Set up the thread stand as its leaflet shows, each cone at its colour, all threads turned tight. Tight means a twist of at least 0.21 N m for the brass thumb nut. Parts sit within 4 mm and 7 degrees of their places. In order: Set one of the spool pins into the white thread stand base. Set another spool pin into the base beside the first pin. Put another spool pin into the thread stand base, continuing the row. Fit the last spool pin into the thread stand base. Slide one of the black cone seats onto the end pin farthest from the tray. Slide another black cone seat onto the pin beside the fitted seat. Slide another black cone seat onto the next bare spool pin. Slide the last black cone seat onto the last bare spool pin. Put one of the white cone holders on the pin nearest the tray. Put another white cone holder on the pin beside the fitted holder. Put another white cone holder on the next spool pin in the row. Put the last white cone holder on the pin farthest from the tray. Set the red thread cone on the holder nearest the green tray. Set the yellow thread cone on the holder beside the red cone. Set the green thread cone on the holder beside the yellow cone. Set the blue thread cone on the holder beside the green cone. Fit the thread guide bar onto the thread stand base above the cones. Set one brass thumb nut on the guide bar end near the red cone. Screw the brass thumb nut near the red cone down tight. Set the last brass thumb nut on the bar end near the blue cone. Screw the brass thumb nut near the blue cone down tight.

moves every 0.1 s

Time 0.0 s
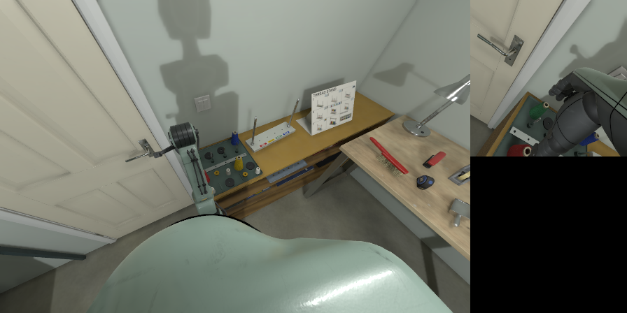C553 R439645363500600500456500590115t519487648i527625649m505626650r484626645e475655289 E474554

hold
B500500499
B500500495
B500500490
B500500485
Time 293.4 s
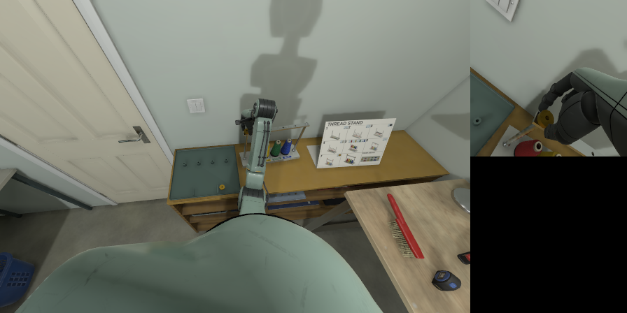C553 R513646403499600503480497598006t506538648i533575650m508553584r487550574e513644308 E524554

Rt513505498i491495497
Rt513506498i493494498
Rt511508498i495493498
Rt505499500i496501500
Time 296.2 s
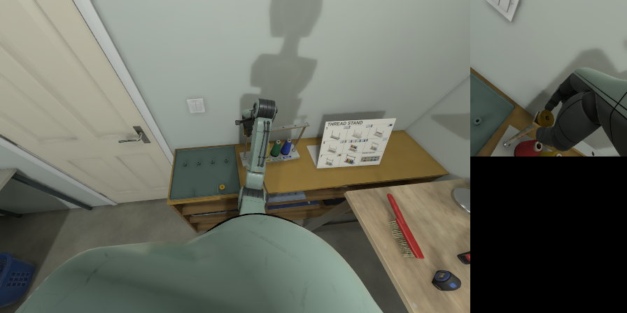C553 R512646403499600503480497598019t517530649i523584650m508553584r487550574e513644308 E524554

Rt482508500i517492500
Rt487510499i513491499
Rt496510499i505491499
Rt504510499i497491498
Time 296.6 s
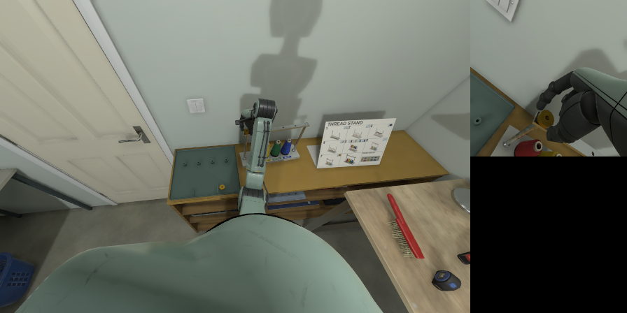C553 R512646403499600503480497598006t500539648i540574650m508553584r487550574e513644308 E524554

Rt508510499i494490498
Rt508506500i495494499
Rt508504500i495495499
Rt509504500i494496498
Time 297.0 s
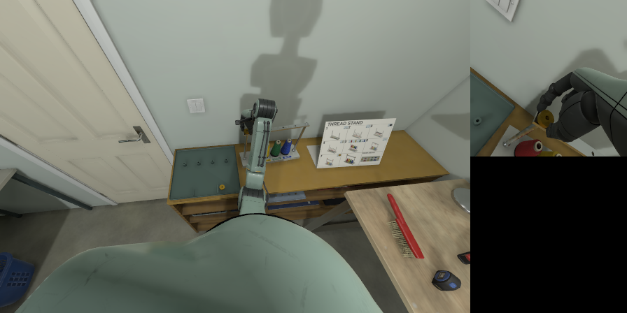C553 R512646403499600503480497598002t503541648i537572650m508553584r487550574e513644308 E524554

R500501500t510503499i493496498
Rt511504499i492496498
Rt512504498i492495498
Rt512506498i492494498
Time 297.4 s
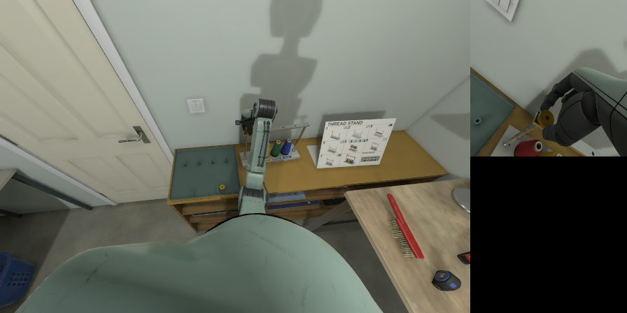C553 R512646403499600503480497598009t509536649i529577651m508553584r487550574e513644308 E524554

Rt512507498i493493498
Rt510508498
Rt505499500i497501500
Rt503496499i499504499
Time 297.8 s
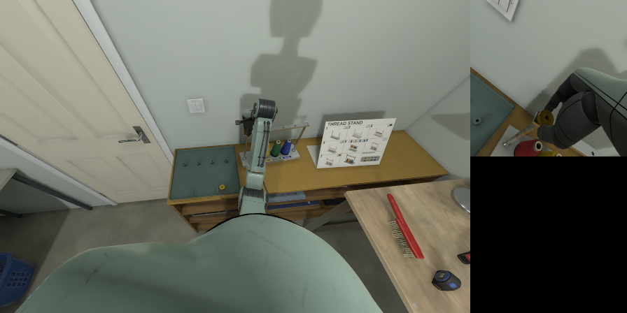C553 R513646403499600503480497598014t518534649i521579651m508553584r487550574e513644308 E524554

Rt501496499i500505499
Rt496497500i505503500
Rt488501500i512499500
Rt482507500i516494500
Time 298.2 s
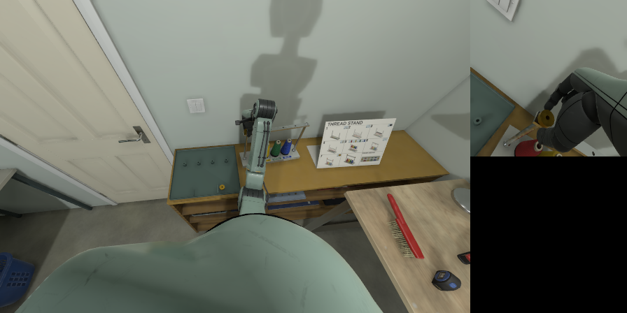C553 R512646403499600503480497598019t515530648i526583650m508553584r487550574e513644308 E524554

Rt483510500i515491500
Rt491510500i507491500
Rt501510500i500491499
Rt508510499i495490498
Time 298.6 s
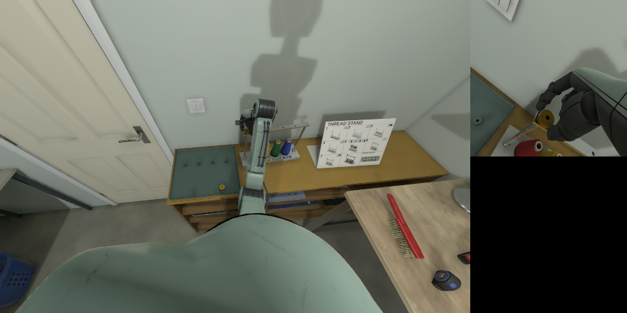C553 R512646403500600503480497598003t500541648i539573650m508553584r487550574e513644308 E524554

Rt509506500i494493498
Rt508504500
Rt509504500i495495498
Rt509504499i494495498
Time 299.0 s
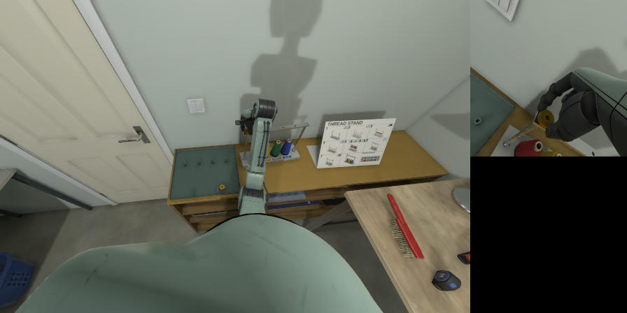C553 R512646403499600503480497598003t504541649i536573650m508553584r487550574e513644308 E524554

Rt511504499i493496498
Rt512504498i492496497
Rt513505498i492495498
Rt512506498i492494498
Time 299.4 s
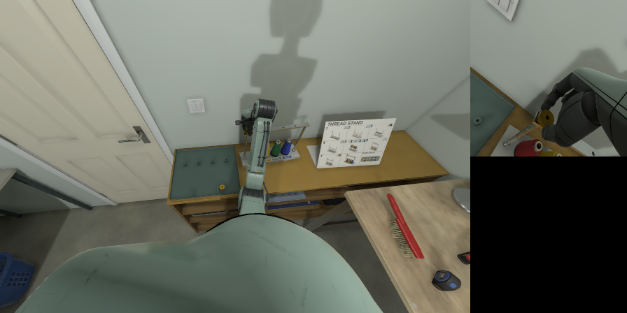C553 R513646403499600503480497598010t511536648i528578650m508553584r487550574e513644307 E524554

Rt511507498i494493498
Rt506499500i496501500
Rt503497500i498503500
Rt502496500i499505500
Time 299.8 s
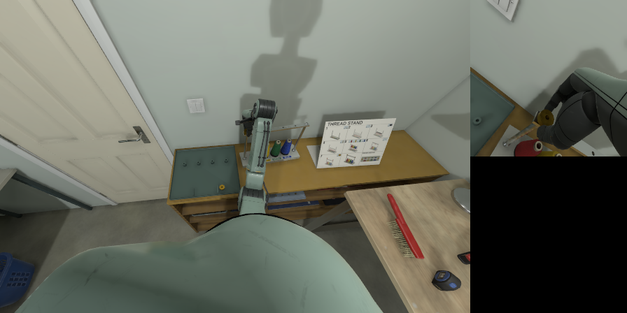C553 R513646403499600503480497598015t518533649i521580650m508553584r487550574e513644307 E524554

Rt499497500i502504500
Rt491499500i509501500
Rt484504500i515495500
Rt482509500i517491500
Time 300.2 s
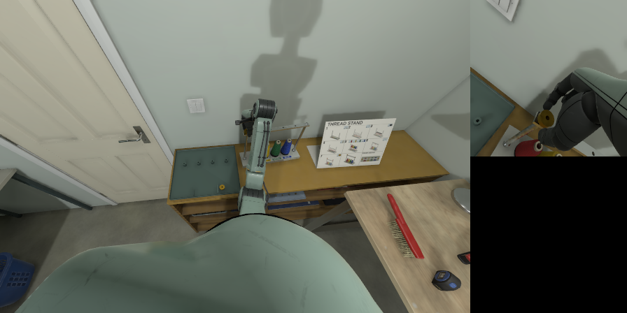C553 R512646403499600503480497598018t511531649i529583650m508553584r487550574e513644308 E524554

Rt488510499i511490499
Rt498510499i503491499
Rt505510499i496491498
Rt508510499i494491498
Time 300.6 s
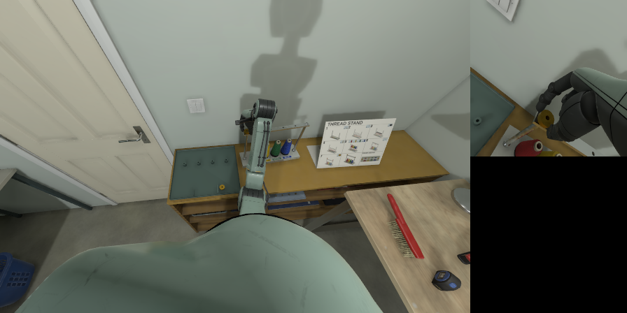C553 R512646403500600503480497598002t501542648i539571650m508553584r487550574e513644308 E524554

Rt508505500i495494499
Rt508504500i495495499
Rt509503500i494496498
Rt510503499i493496498
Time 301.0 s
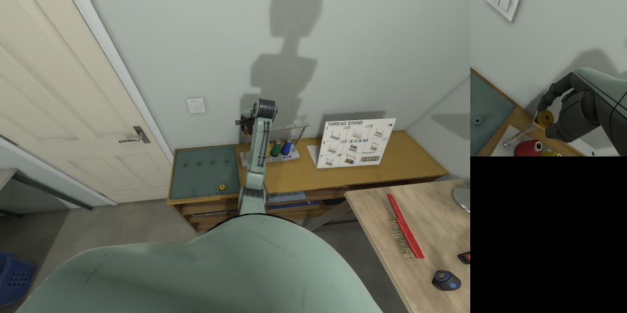C553 R512646403499600503480497598004t504540648i535573650m508553584r487550574e513644308 E524554

Rt512504498i493496497
Rt513505498i492495498
Rt513506498i492494498
Rt512507498i493493498
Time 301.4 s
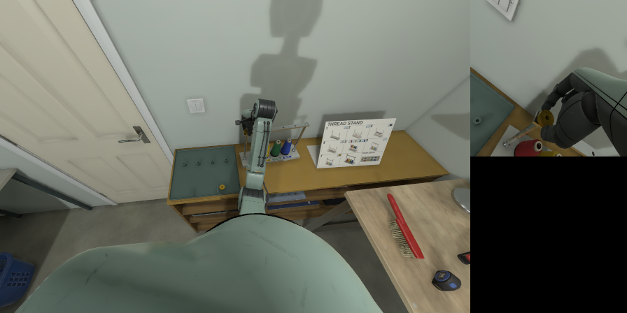C553 R512646403499600503480497598011t513535648i526578650m508553584r487550574e513644308 E524554

Ri495492498
Rt504499500i497502500
Rt502496500i499505500
Rt500496500i501505500
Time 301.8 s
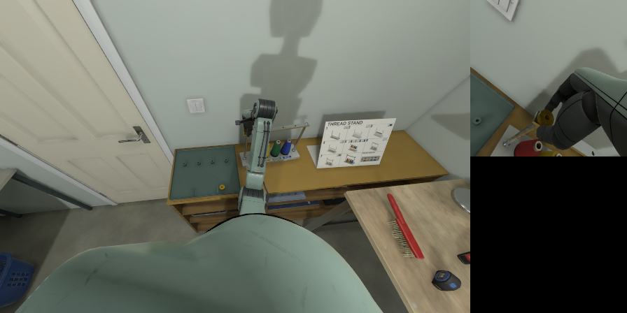C553 R513646403499600503480497598016t519532649i521581650m508553584r487550574e513644308 E524554

Rt494498500i506502500
Rt487502500i513498500
Rt482507500i517493500
Rt484509499i514491499
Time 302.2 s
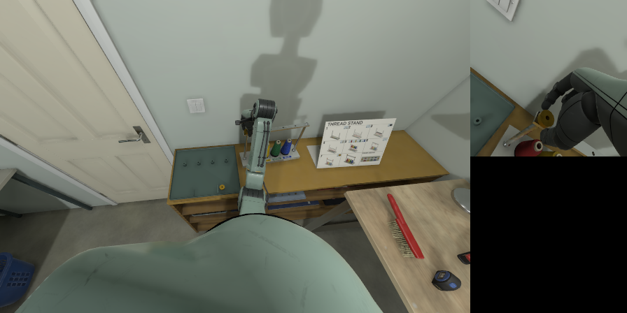C553 R512646403499600503480497598016t507532649i533581651m508553584r487550574e513644308 E524554

Rt493510499i506491499
Rt502510499i498490498
Rt508510499i494490498
Rt509506501i495493499
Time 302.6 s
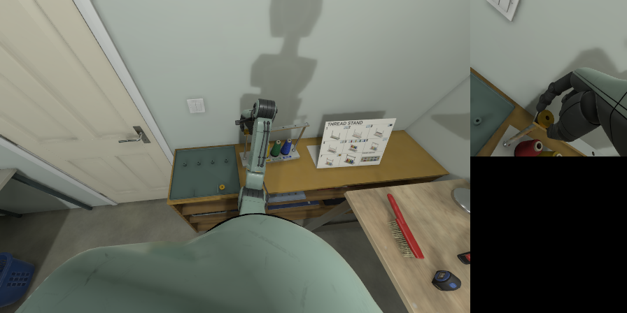C553 R512646403500600503480497598001t501542648i538571649m508553584r487550574e513644308 E524554

Rt508504500i495495499
Rt509504500i495495498
Rt510504499i494496498
Rt511503499i493496498
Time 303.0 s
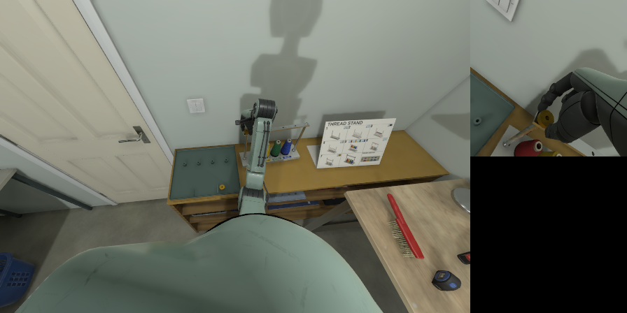C553 R512646403499600503480497598004t505540648i535574650m508553584r487550574e513644308 E524554

Rt512504498i491496498
Rt513505498i492495498
Rt512506498i492494498
Rt510508498i494493498
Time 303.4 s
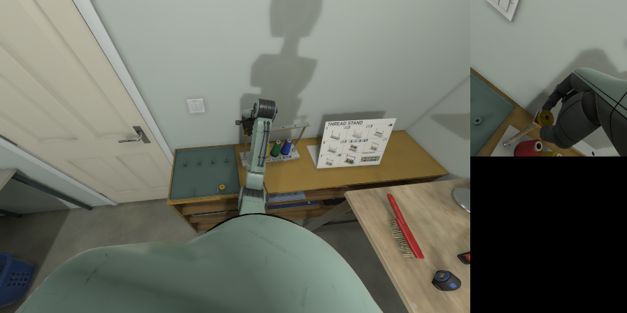C553 R513646403499600503480497598012t514535648i525578650m508553584r487550574e513644308 E524554

Rt505499500i495501500
Rt503497500i498504500
Rt502496500i500505500
Rt497497499i504503499
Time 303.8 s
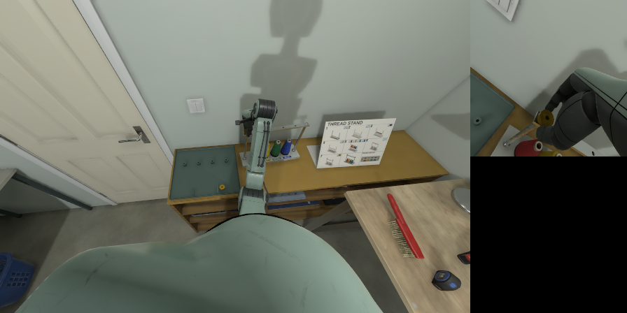C553 R512646403499600503480497598017t519531649i520582650m508553584r487550574e513644308 E524554

Rt489500500i510500500
R500500500t483505500i516495500
Rt483509500i516491500
Rt490510500i510491500
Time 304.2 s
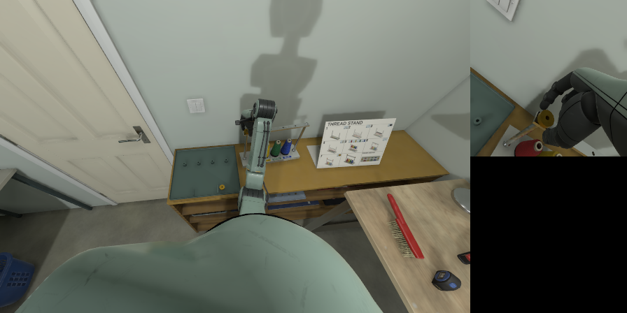C553 R512646403499600503480497598013t503534649i536579650m508553584r487550574e513644308 E524554

Rt499510500i501491499
Rt506511499i495490498
Rt508510499i494490498
Rt508505500i495494499
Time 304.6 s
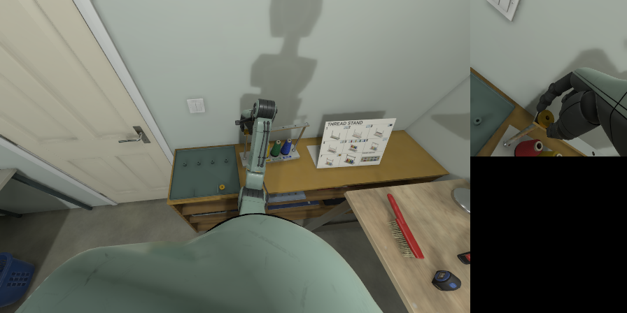C553 R512646403499600503480497598001t502543648i538571650m508553584r487550574e513644308 E524554

Rt509504500i495495498
Rt510503500i494496498
Rt511503498i493496497
Rt512503498i492496497
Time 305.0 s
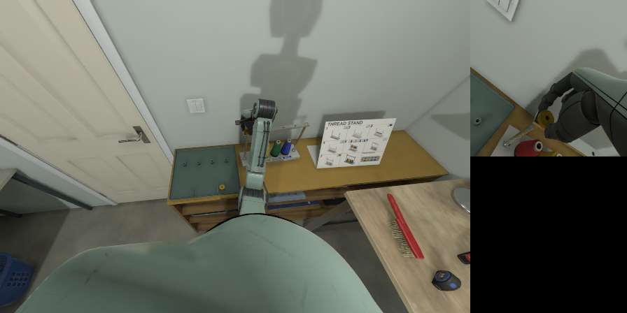C553 R512646403499600503480497598006t506539649i533575651m508553584r487550574e513644308 E524554

Rt513504498i492495498
Rt513506498i493494498
Rt511507498i494493498
Rt509508498i496492498
